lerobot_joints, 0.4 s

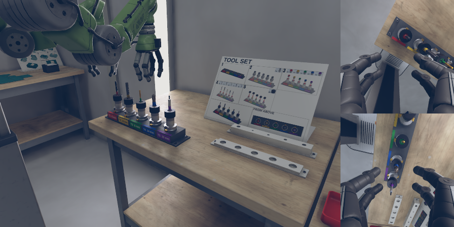R joints -21 -25 71 73 105 165 112, 417 -66 237, 0 0 -100, 97 25 0, 59, tips 18 -38 146, 18 38 147, -18 38 147, -18 -37 147. L joints -6 -48 78 86 113 156 -119, 364 166 231, 1 0 -100, 52 -86 0, 59, tips 19 37 147, 18 -37 146, -18 -37 147, -18 37 146. Torso joints 833. Base. Camera -160 -694 425, 68 63 -38, 66 -75 -4
{"right_j1.pos": -21.4, "right_j2.pos": -25.4, "right_j3.pos": 71.2, "right_j4.pos": 72.7, "right_j5.pos": 104.7, "right_j6.pos": 165.0, "right_j7.pos": 111.7, "right_grip.pos": 47, "right_thumb_x.pos": 18.1, "right_thumb_y.pos": -37.8, "right_thumb_z.pos": 146.4, "right_index_x.pos": 18.4, "right_index_y.pos": 37.6, "right_index_z.pos": 146.7, "right_middle_x.pos": -18.4, "right_middle_y.pos": 37.5, "right_middle_z.pos": 146.8, "right_ring_x.pos": -18.4, "right_ring_y.pos": -37.4, "right_ring_z.pos": 146.8, "left_j1.pos": -6.5, "left_j2.pos": -47.8, "left_j3.pos": 78.4, "left_j4.pos": 85.7, "left_j5.pos": 113.0, "left_j6.pos": 155.9, "left_j7.pos": -119.4, "left_grip.pos": 46, "left_thumb_x.pos": 18.9, "left_thumb_y.pos": 37.4, "left_thumb_z.pos": 146.7, "left_index_x.pos": 18.4, "left_index_y.pos": -37.2, "left_index_z.pos": 146.1, "left_middle_x.pos": -18.4, "left_middle_y.pos": -36.9, "left_middle_z.pos": 146.6, "left_ring_x.pos": -18.4, "left_ring_y.pos": 37.4, "left_ring_z.pos": 146.2, "t1.pos": 833.2, "forward.pos": 0.0, "left.pos": 0.0, "turn_left.pos": 0.0}

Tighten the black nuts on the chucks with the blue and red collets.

{"right_j1.pos": -23.6, "right_j2.pos": -28.6, "right_j3.pos": 85.0, "right_j4.pos": 61.1, "right_j5.pos": 108.2, "right_j6.pos": 161.4, "right_j7.pos": 117.2, "right_grip.pos": 47, "right_thumb_x.pos": 18.1, "right_thumb_y.pos": -37.9, "right_thumb_z.pos": 146.3, "right_index_x.pos": 18.4, "right_index_y.pos": 38.0, "right_index_z.pos": 146.8, "right_middle_x.pos": -18.4, "right_middle_y.pos": 37.6, "right_middle_z.pos": 146.8, "right_ring_x.pos": -18.4, "right_ring_y.pos": -37.8, "right_ring_z.pos": 146.9, "left_j1.pos": -8.3, "left_j2.pos": -56.5, "left_j3.pos": 69.1, "left_j4.pos": 104.6, "left_j5.pos": 108.5, "left_j6.pos": 160.8, "left_j7.pos": -122.0, "left_grip.pos": 48, "left_thumb_x.pos": 18.9, "left_thumb_y.pos": 38.0, "left_thumb_z.pos": 146.7, "left_index_x.pos": 18.4, "left_index_y.pos": -38.2, "left_index_z.pos": 146.1, "left_middle_x.pos": -18.4, "left_middle_y.pos": -38.0, "left_middle_z.pos": 146.6, "left_ring_x.pos": -18.4, "left_ring_y.pos": 38.4, "left_ring_z.pos": 146.2, "t1.pos": 826.5, "forward.pos": 0.0, "left.pos": 0.1, "turn_left.pos": 0.0}
